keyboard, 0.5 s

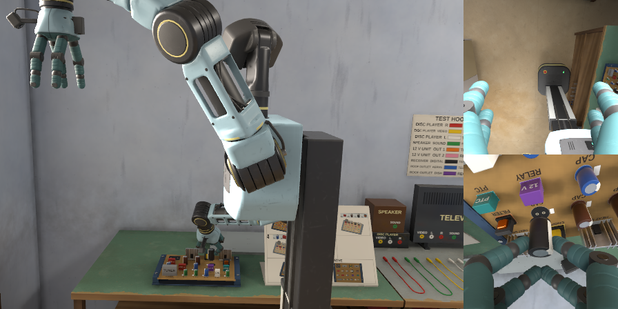R -56 601 1394, 14 80 58, -97 0 24, 19, tips 19 -18 130, 19 17 131, -19 6 127, -19 -5 127. L -338 -6 766, 0 100 0, -4 0 100, 112, tips 19 66 131, 19 -66 131, -19 -66 131, -19 66 131. Base. Camera 702, 1 17 99, 100 -3 0

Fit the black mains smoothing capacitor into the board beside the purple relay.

R> d2 f6 w8 e1 x15
